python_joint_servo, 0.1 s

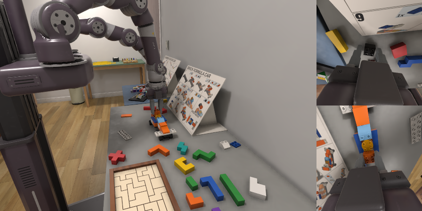R joints -21 51 33 81 -1 16 119, 424 -48 93, -1 -1 -100, -99 11 1, 30. L joints 1 87 8 47 0 37 -28, 566 195 26, -1 0 -100, -47 -88 0, 44. Torso joints 845. Base. Camera 91 -806 447, 38 85 -37, 91 -42 -3
right.servo_j([-0.373, 0.896, 0.569, 1.413, -0.017, 0.273, 2.074])
right.gripper.move(0.030)
left.servo_j([0.010, 1.525, 0.142, 0.825, -0.002, 0.654, -0.495])
left.gripper.move(0.044)
torso.move(0.845)
base.move(0.000, 0.000, 0.000)

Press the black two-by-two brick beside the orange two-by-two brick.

right.servo_j([-0.370, 0.908, 0.571, 1.406, -0.017, 0.264, 2.072])
right.gripper.move(0.000)
left.servo_j([0.009, 1.553, 0.137, 0.802, -0.002, 0.651, -0.494])
